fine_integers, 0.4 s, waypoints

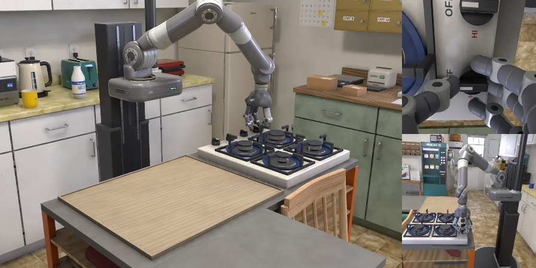R 403 404 72, -6 1 -100, -100 2 6, 30, tips 0 -22 175, 30 11 175, 0 31 179, -30 11 175. Base. Camera 1625 -1164 645, -68 67 -30, 70 71 0
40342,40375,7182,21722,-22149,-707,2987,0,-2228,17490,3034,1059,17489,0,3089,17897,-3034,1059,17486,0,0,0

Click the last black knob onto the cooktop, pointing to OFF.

40150,40370,7338,21726,-22197,-684,2914,0,-2399,17577,3034,1074,17510,0,3163,17956,-3034,1074,17507,-47,3,-1
